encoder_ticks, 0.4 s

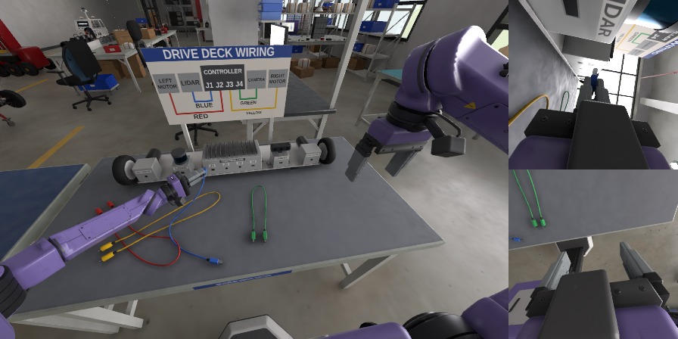R joints 159 72 58 114 2 -148 103, 365 -325 1108, 0 0 -100, 0 -100 0, 94. L joints 73 52 84 86 44 -30 -42, 653 120 893, 58 -81 0, 0 0 100, 11. Torso joints 656. Base. Camera 132 -13 1377, 72 -12 -68, -16 -99 0
3854,2863,2704,3345,2076,364,3221,94,2881,2634,3006,3029,2551,1706,1574,11,656,0,0,2048

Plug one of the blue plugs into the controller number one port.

3854,2863,2704,3345,2077,364,3221,94,2816,2572,3047,2987,2579,1726,1495,0,656,0,0,2048
